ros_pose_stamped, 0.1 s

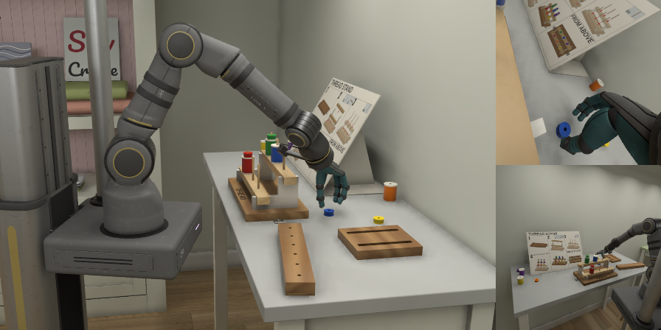R 492 150 36, 0 0 -100, 71 70 0, 39, tips 13 13 105, 20 66 106, 5 65 105. Base. Camera 455 -1139 465, -12 96 -26, 99 12 0
pose: {position: {x: 0.4922, y: 0.1501, z: 0.0359}, orientation: {x: -0.386, y: -0.923, z: 0.000, w: 0.001}}
gripper: {position: 0.0394}
thumb: {thumb_x: 0.0130, thumb_y: 0.0133, thumb_z: 0.1048}
index: {index_x: 0.0203, index_y: 0.0656, index_z: 0.1057}
middle: {middle_x: 0.0054, middle_y: 0.0649, middle_z: 0.1052}
base: {forward: 0.0000, left: 0.0000, turn_left: 0.000}

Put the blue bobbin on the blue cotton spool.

pose: {position: {x: 0.4915, y: 0.1502, z: 0.0327}, orientation: {x: -0.386, y: -0.923, z: 0.000, w: 0.000}}
thumb: {thumb_x: 0.0129, thumb_y: 0.0130, thumb_z: 0.1047}
index: {index_x: 0.0203, index_y: 0.0659, index_z: 0.1057}
middle: {middle_x: 0.0055, middle_y: 0.0648, middle_z: 0.1052}
base: {forward: 0.0002, left: 0.0001, turn_left: 0.000}
